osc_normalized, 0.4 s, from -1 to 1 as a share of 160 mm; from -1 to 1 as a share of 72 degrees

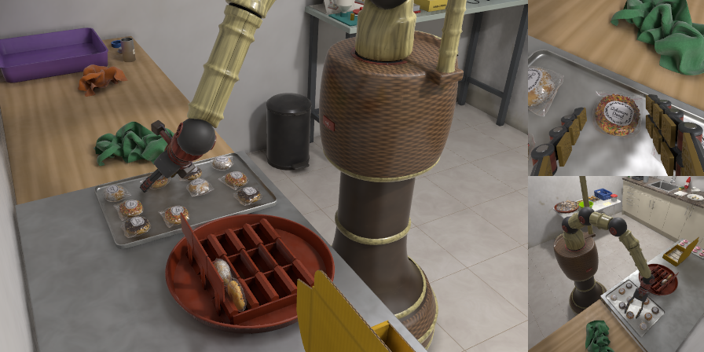R 727 32 32, 19 -68 -71, -89 -42 17, 74. Base. Camera 980 1226 778, -36 -77 -53, -90 43 -1

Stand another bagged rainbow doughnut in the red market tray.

[-0.004, 0.001, -0.009, 0.001, -0.001, -0.001, -0.09, 0.000, 0.000, 0.000]
